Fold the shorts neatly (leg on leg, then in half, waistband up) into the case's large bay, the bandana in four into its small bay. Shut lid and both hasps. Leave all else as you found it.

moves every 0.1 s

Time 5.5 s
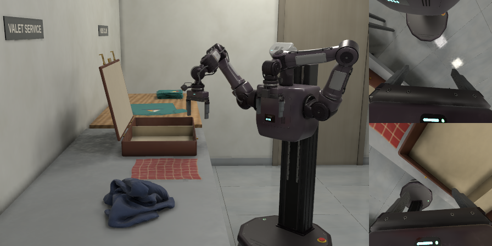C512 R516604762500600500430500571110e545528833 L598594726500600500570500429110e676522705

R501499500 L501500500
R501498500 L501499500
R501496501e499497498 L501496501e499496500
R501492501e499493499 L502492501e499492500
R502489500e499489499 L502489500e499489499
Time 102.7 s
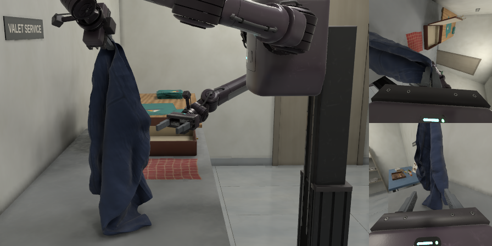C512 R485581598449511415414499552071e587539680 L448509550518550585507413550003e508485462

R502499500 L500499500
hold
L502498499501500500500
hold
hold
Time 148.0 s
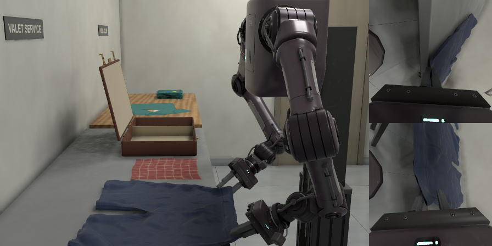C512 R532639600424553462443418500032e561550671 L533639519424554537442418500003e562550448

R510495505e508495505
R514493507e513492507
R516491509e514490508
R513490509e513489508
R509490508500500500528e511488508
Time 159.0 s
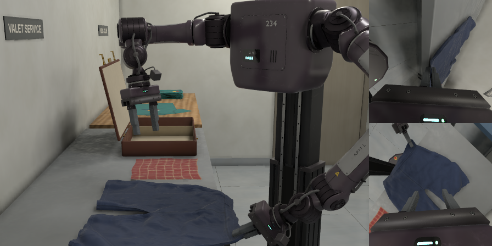C512 R473571542515598486430500428060e455502625 L534639518423553535443418498003e626538477

L491499502500505500500 B498494524
L491499501500504500500 B497494524
L492500502500504500500 B497493524
L491499503500505500500 B497493525
L491499502500505500500 B497494524
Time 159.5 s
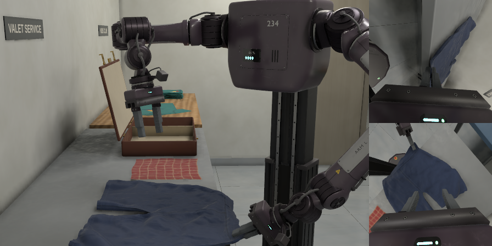C512 R476571536516598487437500423060e450502616 L534639518423553535442418498003e629538484

L491499502500505500500 B497494524
L491499502500505500500 B497494523
L492500501500504500500 B497494523
L492500502500504501500 B498494523
L492499502500504501500 B498494523
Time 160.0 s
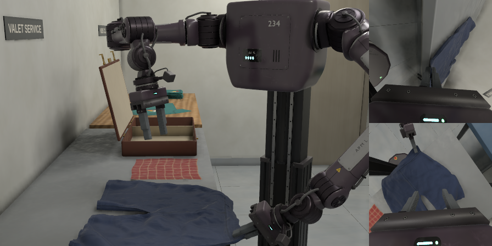C512 R480571530517598489445500417060e447502608 L534639518423553535443418498003e632539491

L492499502500505500500 B497494523
L492500502500505500500 B497494523
L492500502500504500500 B497494522
L492499502499504500500 B498494522
L492499501499504500500 B498494521
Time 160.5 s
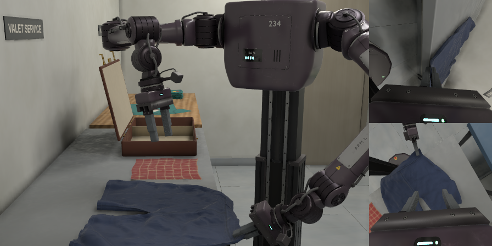C512 R485570524518598490452500412060e445502599 L534639518423553534443418498003e634539497

L493499502500504500500 B498494521
L493499502500504500500 B497495520
L493499501500504500500 B497495520
L493499502500504500500 B498495520
L493499502500504500500 B498495520
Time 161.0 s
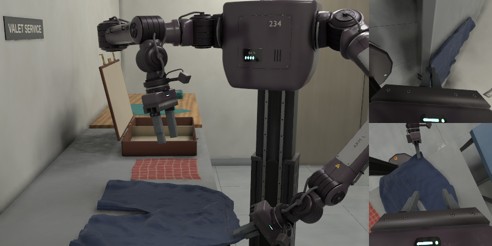C512 R489570520519598491459500409060e443502592 L534639518423553535443418498003e634539503

L493500501500503500500 B498495519
L494500501500503500500 B498495518
L494499502500503500500 B498495518
L494499502500504500500 B498495518
L494499502500504500500 B498496517
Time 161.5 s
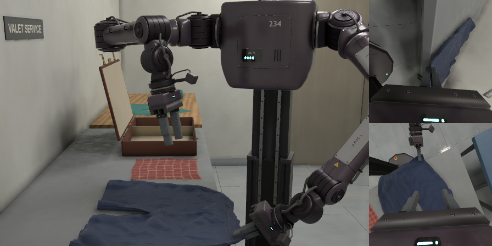C512 R493571516520598493466500406060e442502584 L535639517423553535442418498003e634540509

L495499501500503500500 B498496516
L495499501500503501500 B498496516
L495499501500503501500 B498496516
L495499501500503500500 B498496515
L495500502 B498496514
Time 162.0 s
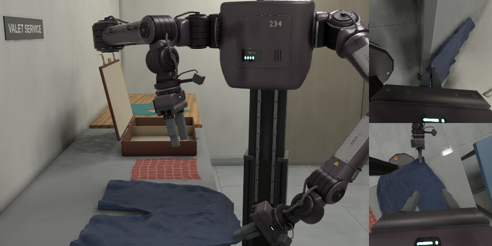C512 R497571513520598494471500404060e442502578 L535639517423553534443418497003e633540513

L495500502499502500500 B498496513
L495499502500503500500 B499497513
L496498501500503500500 B499497513
L497499500500502500500 B499497512
L497499501500502500500 B498497511
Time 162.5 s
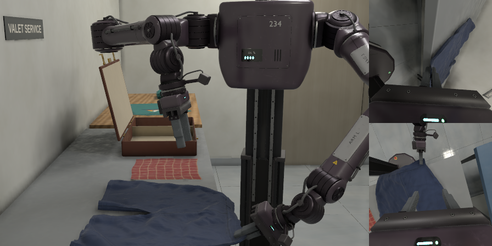C512 R500571511520598495476500403060e442502573 L535639517423553534442418497003e633540517

L496499502500502500500 B499497510
L497499502500502500500 B499497510
L498499501500502500500 B499497510
L497500501 B499498509
L497500501500501501500 B499498508
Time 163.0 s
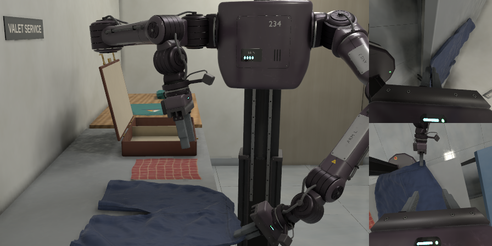C512 R502571510520598496480500402060e442502569 L535639517422553534442418497003e632540520

L498499501500502501500 B499498507
L499499501 B499498507
L499499501500501500500 B499499506
L499499501 B499499505
L499499501500501500500 B499499505
